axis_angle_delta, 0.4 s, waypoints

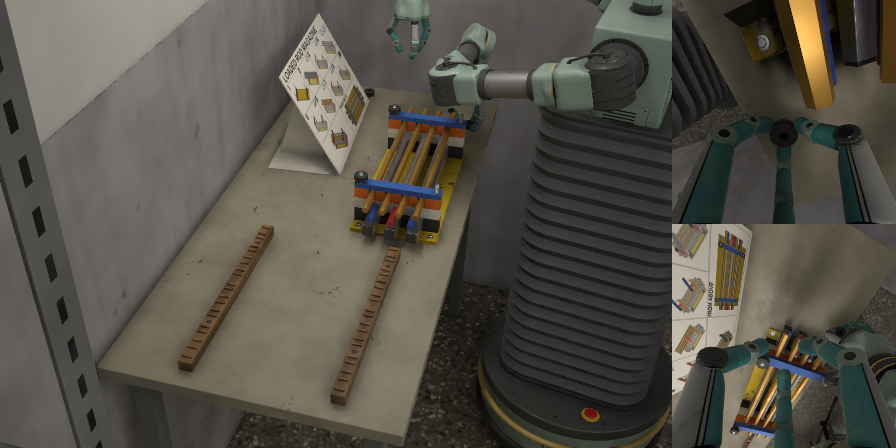R 590 -60 235, 0 1 -100, -100 -5 0, 39, tips 0 -28 146, 24 14 146, -24 14 146. L 423 -104 34, 0 0 -100, 93 36 0, 26, tips 0 21 146, 19 -11 146, -17 -10 146. Base. Camera -139 1824 1119, 37 -72 -58, -89 -45 0

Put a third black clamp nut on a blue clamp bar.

right position: 0.0 -0.1 0.0; rotation: -0.98 -0.19 -0.10 0.1; gripper: 3.9; thumb: 0.0 0.0 0.0; index: 0.0 0.1 0.0; middle: 0.0 0.0 0.0
left position: -0.7 3.3 10.6; rotation: -0.01 0.03 1.00 12.9; gripper: 1.1; thumb: 0.0 -1.0 -0.4; index: -1.3 0.8 -0.6; middle: 1.4 0.8 -0.7
base: 0.0 0.0 0.0
